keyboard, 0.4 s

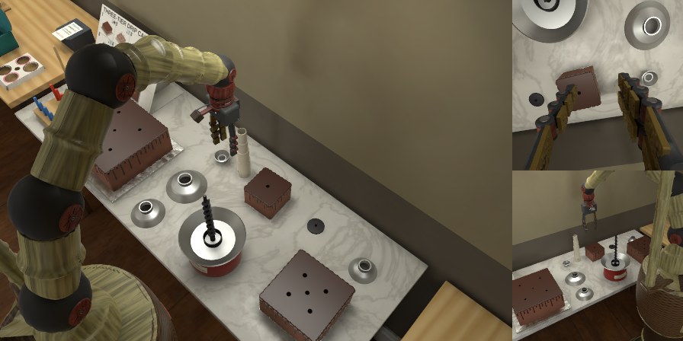R -105 1019 863, 0 100 0, -62 0 78, 56. Base. Camera 1356, -1 80 60, 100 2 0

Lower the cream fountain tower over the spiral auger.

> d24 f34 w87
